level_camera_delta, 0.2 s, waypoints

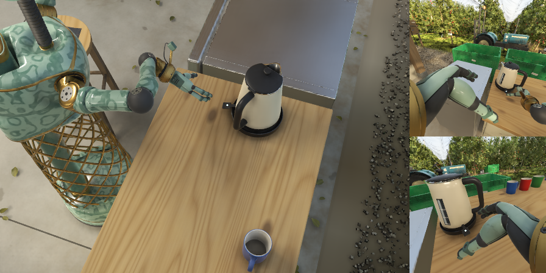R -12 1167 848, 68 64 36, 47 0 -88, 81, tips 12 -10 103, 18 89 104, 3 89 105. L -205 950 1073, 29 67 -69, -93 1 -38, 81, tips 13 10 103, 18 -89 104, 3 -89 105. Camera 1300, 0 87 49, 100 0 0

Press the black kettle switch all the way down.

R500500500t500500500i500500500m500500500 L500500500500500500500
